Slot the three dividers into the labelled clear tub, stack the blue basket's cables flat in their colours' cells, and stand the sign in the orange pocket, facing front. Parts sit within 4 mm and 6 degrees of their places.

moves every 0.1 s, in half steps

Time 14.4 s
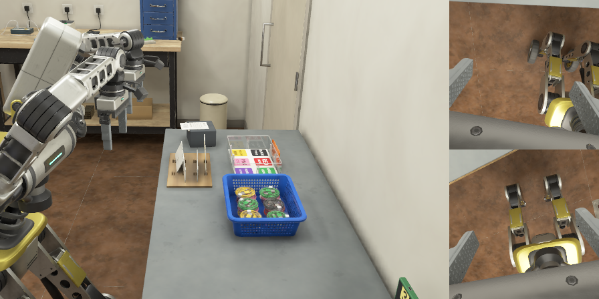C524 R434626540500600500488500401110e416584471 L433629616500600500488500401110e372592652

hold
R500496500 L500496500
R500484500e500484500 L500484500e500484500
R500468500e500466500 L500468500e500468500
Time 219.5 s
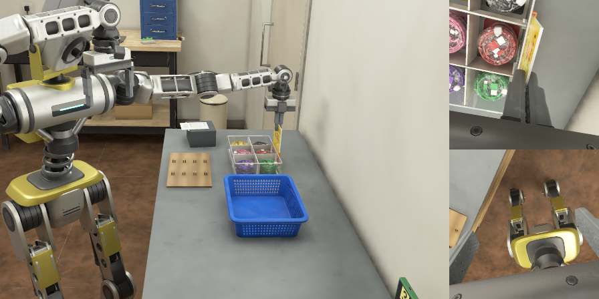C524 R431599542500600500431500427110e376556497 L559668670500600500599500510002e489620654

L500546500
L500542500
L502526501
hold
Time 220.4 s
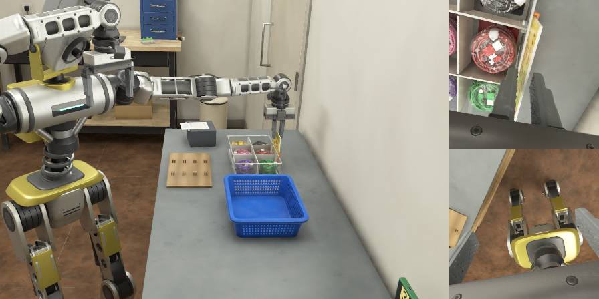C524 R431599542500600500431500428110e376556497 L559675670500600500599500510016e489623654

hold
L499496502
L500470500
L497440500
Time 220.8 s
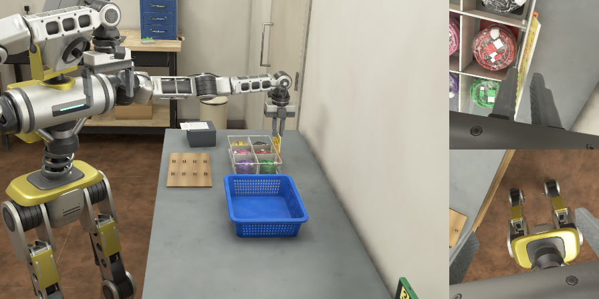C524 R432599542500600500431500428110e376556497 L559670670500600500599500510016e489622655

L483426500
L467430501500500500540
L459452502500500500540
L455476497500500500540
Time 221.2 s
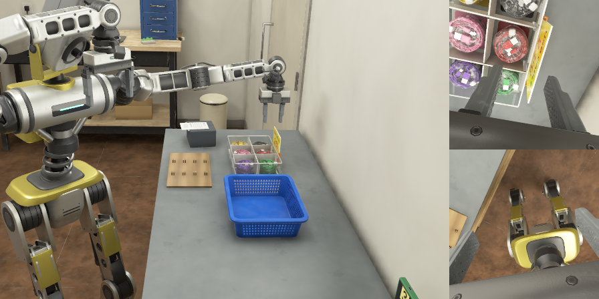C524 R431599542500600500431500427110e376556497 L552658670501600501599499510057e482616665

L454490491499500502540e446416552
L452492492497500500533e453416537
L439490495497500500500
L416486496
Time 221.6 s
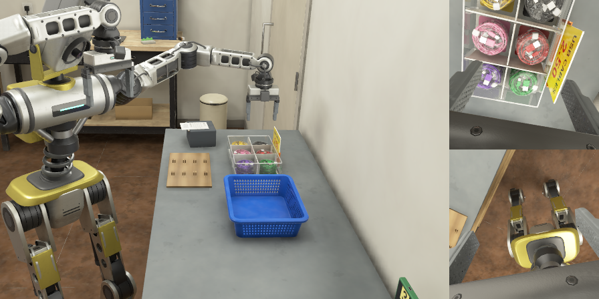C524 R432599542500600500431500428110e376556497 L542656669501600501600499509090e470598674

L414486496
L426488495
L455494497
L481498499
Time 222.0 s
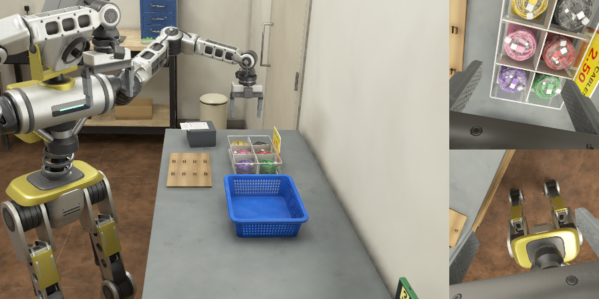C524 R431599542500600500431500428110e376556497 L527653668501600500600499510090e457587679

hold
hold
hold
hold
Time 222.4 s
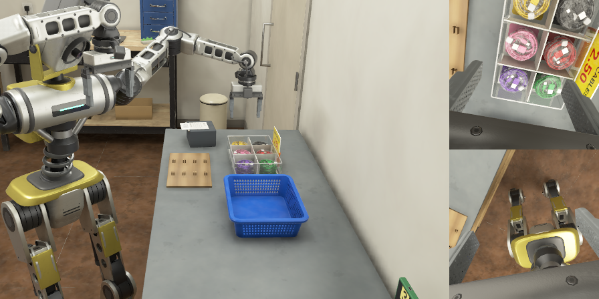C524 R431599542500600500431500428110e376556497 L527653668500600500600500510090e456586679

hold
hold
hold
hold
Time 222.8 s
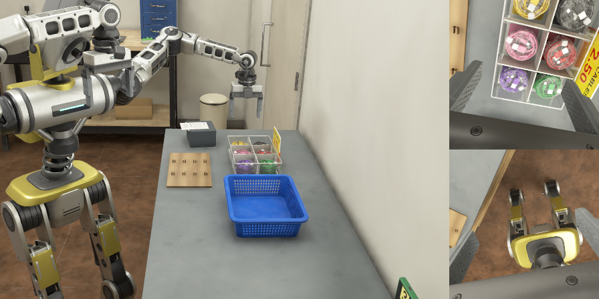C524 R431599542500600500431500428110e376556497 L527653668500600500600500510090e456586679

done
